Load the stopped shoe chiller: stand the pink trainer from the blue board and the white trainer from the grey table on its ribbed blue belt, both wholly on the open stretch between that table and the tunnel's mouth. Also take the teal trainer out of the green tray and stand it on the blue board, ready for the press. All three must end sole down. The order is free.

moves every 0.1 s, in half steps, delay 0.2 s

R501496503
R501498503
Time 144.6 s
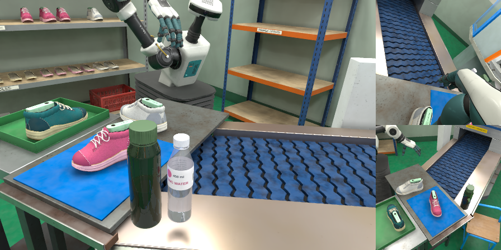C524 R482530497500600500564500423096t515488623i521606624m504606625r487607622l472604602e420497580

Re491496490
R501500503e484490487
Re477482482
Re473480476
Re469478475
Re466478471
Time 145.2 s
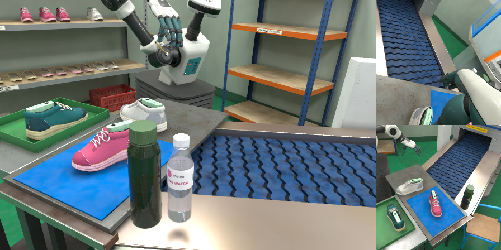C524 R482530497500600500564500423096t515488623i521606624m504606625r487607622l472604602e416494578

Re465480469
R501498503e464484466
Re468488468
R501496503e471492471
Re477496476
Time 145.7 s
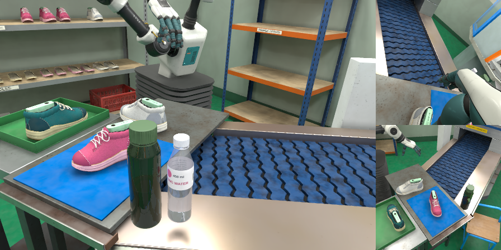C524 R482530497500600500564500423096t515488623i521606624m504606625r487607622l472604602e408488572

R501494503e482500480
Re488502487
hold
hold
hold
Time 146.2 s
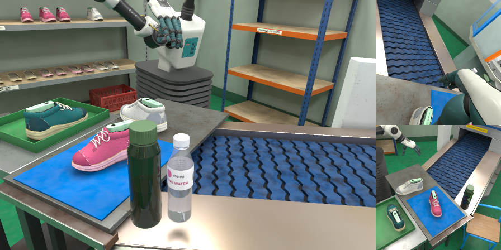C524 R482530497500600500564500423096t515488623i521606624m504606625r487607622l472604602e405487569

hold
hold
hold
R499494502
R499492497498498499500
R494488489494498500500
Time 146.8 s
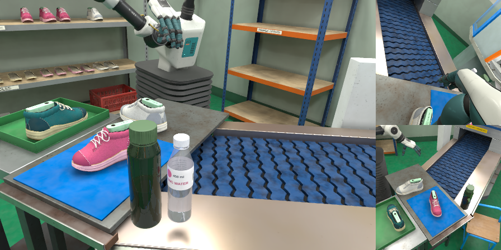C524 R482530497500600500564500423096t515488623i521606624m504606625r487607622l472604602e405487569

R489486478490496498500
R484482470486496497500
R480478460484494496500
R472476450482494497500
R467478442479494498500
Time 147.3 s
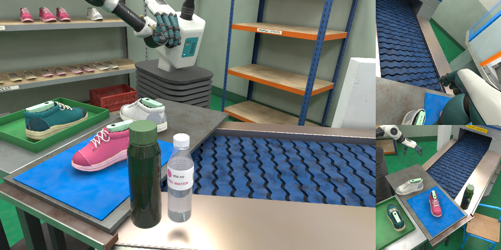C524 R478527489502600491567491426096t515488623i521606624m504606625r487607622l472604602e402493566

R461480435475496499500
R455484428473496498500
R449490424474498500500
R446498420473500502500
R442506419475504503500
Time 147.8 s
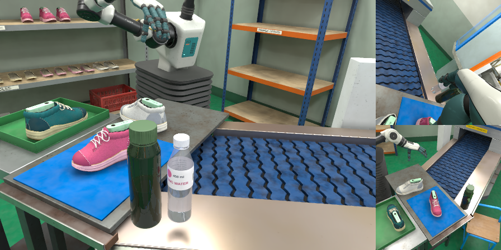C524 R469524473505596473569477431096t515488623i521606624m504606625r487607622l472604602e397510557

R442518419477504504500
R443528421480506507500
R447540423481508510500
R452550427485508511500e533600459
R458562432489508511500e542598459
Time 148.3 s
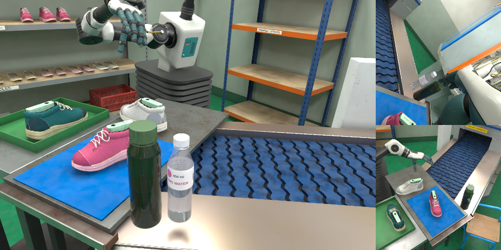C524 R455529452499590456567468433096t515488623i521606624m504606625r487607622l472604602e399533547

R466568439493508512500
R476574447494508515500
R485576455496508516500
R493576463500506517500
R501572470502504516500
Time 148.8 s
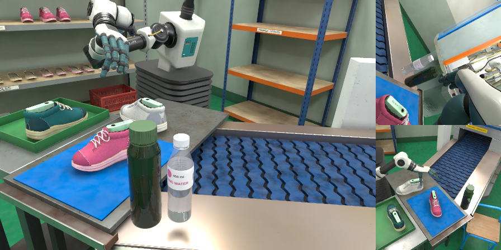C524 R447547436487586451566471431096t515488623i521606624m504606625r487607622l472604602e410553539

R510566476503502514500
R511560483503502514500
R513552488504502512500
R514542493503500510500
R513532494503500508500
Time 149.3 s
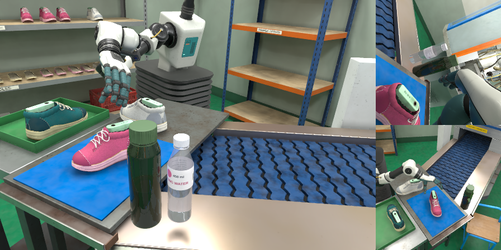C524 R448563430476586454568481429096t515488623i521606624m504606625r487607622l472604602e423566534

R509520499501500507500
R506510502
hold
hold
hold
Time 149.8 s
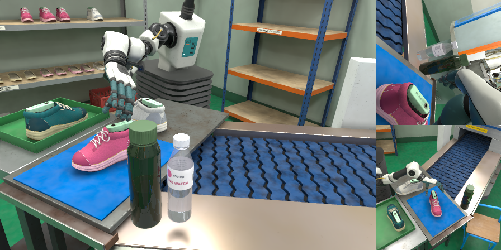C524 R450569429472585456568485429096t515488623i521606624m504606625r487607622l472604602e427570534

hold
hold
R500492504
hold
R500492506
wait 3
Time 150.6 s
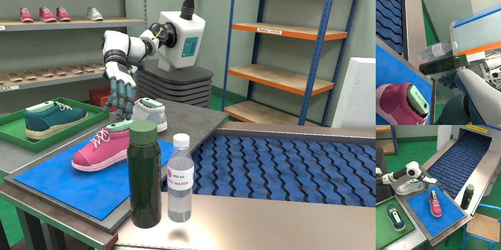C524 R449568429472585456568485429096t515488623i521606624m504606625r487607622l472604602e427569534

R496520494t500508501i500493501m500492500r500492500l500494503
R493546486t500512501i500488501m500488500r500488500l500491505
R487570480t500512501i500486501m500488500r500488500
R484572481t500512500i500489500m500488500r500488500l501494503
R483566484t500504500i500499500m500499500r500494500l501495502
R487554490t500516500i500493500m500496500r500494500l501494502
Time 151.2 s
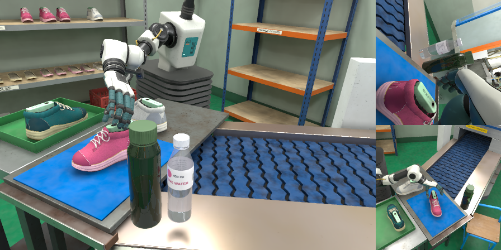C524 R447580426472585456568485428075t515502624i521591626m504593625r488593622l472595607e427572535

R490538494t500505500i500499500m500499500
R493528497t501517499i500491500m500494500l500497501
R496514499t500496500i500499500m500496500
Rt500495500
Rt500493500i500503500
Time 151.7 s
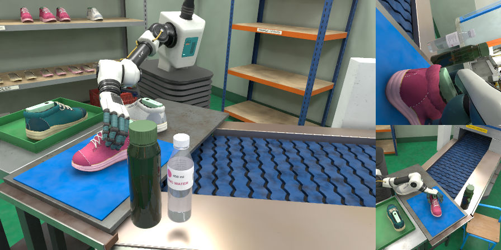C524 R445590423472585456568485429059t515512624i521584626m504588625r488587622l473589609e427575536

Rt500498500i500496500m500495500r500495500l500496500
Rt500499500i500496500
Rm500495500r500495500l500496500
Ri500496500m500495500r500495500l500496500
Ri500495500m500495500r500495500l500496500
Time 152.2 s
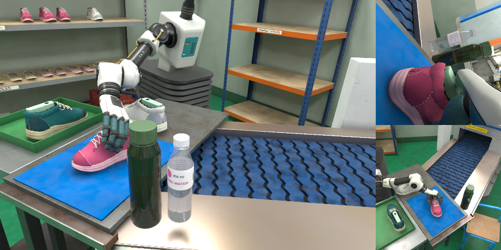C524 R445591423472585456568485429061t515507624i521582626m504582625r488583622l473585609e428575536

Ri500495500m500495500r500495500l500496500
Ri500495500m500495500r500495500l500496500
Rt500504500i500498500m500499500r500495500l500494500
Rt501515499i500493499m500497499r500496500
Rt502528496i500487497m500494498
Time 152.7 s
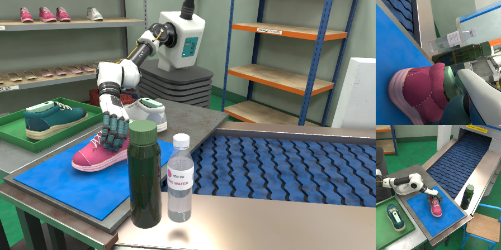C524 R445591423472585456568485429055t515506625i521577626m504576626r488575622l473579609e428575536

Rt503536493i499481495m500491497r500495499
Rm500491497r500494499
R501492503t503536492i499478495m500487497l500495500
R501484503t503535491i500477495m500486497r500494499l500494500
R500470504t503535491i500477495r500494499l500494500
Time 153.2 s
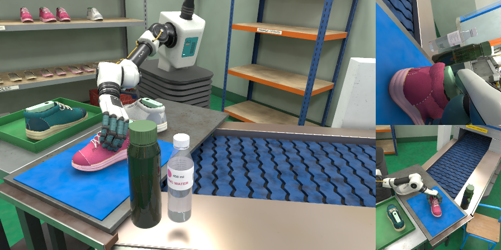C524 R445591423472585456568485429046t515514624i520575625m504574625r487572622l473575609e428575536

R500456504t501535491r500495499
R500444504
R500440504i499481495r501496499
R500442504
R500460504
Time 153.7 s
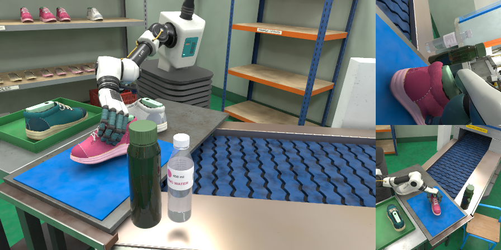C524 R445582423472585456568485429037t516517625i521570625m504569624r487567621l473568609e429572534

R500480504
Rt500536488i500477493m501487497r500496499l500494500
hold
hold
R507470505500498500500
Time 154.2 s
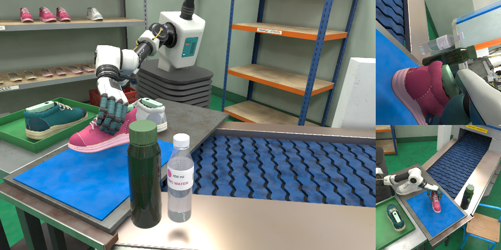C524 R445578423472585456568485429035t516518625i521568625m504567625r488566621l473564609e429571533

R519450506500496500500
R550442509500492500500
R579456512500486500500
R604476514500482500500t499536488
R615492514498482499500
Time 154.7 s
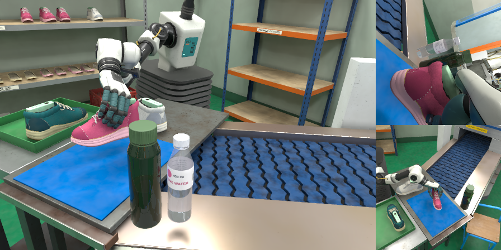C524 R451571424474585455571485431034t516518624i521568625m504567625r488566621l473562609e436569530

R618504517500482500500
R617506519500482500500
R617506521500482500500
R616506522498482499500
R615506524500480500500
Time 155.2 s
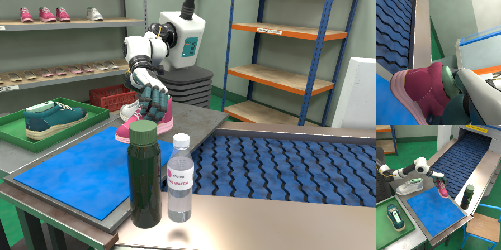C524 R478572426481585452581485443034t515518624i521567625m504567625r488566621l473562609e455574528

R615506524500482500500
R614506526501482498500
R616508529499482497500
R613506530498482499500
R614508532500484500500
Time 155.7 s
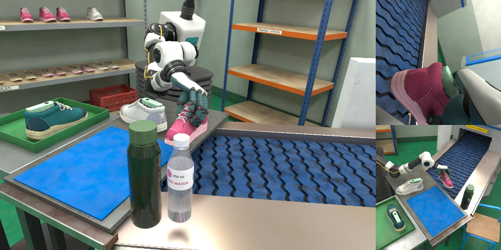C524 R510575432490585449589485457034t515518624i521567625m504567625r488566621l473562609e473576531

R613506534500484500500
R613506534500484500500
R613508536500484500500
R614508539500484500500
R610508542498484499500
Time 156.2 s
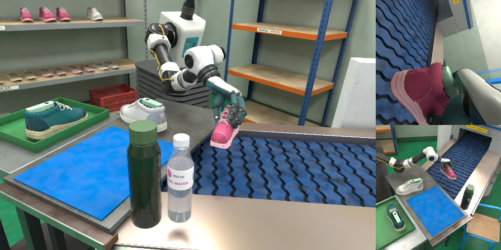C524 R535578438496585448594485468034t515518624i521567625m504567625r488566621l473562609e490574535

R610506544498482499500
R609510545498482499500
R605514544500484500500
R597522543500486500500
R587528541500488500500
